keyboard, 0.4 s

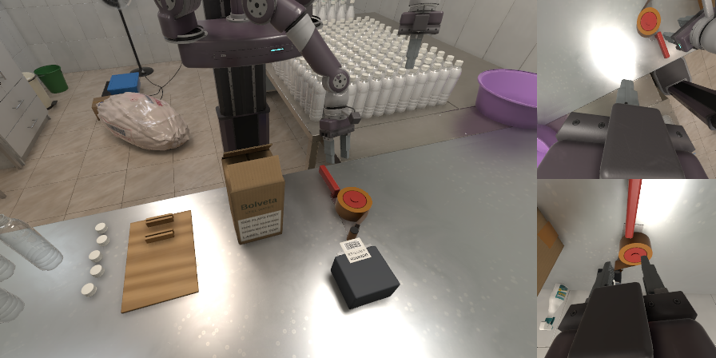R 211 526 620, 12 92 -36, 86 8 50, 50. L 395 292 742, -2 95 -32, -92 11 37, 0. Base. Camera 690, -1 71 71, 100 1 0

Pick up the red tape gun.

R> d10 f13 w6 i2 e11 l4
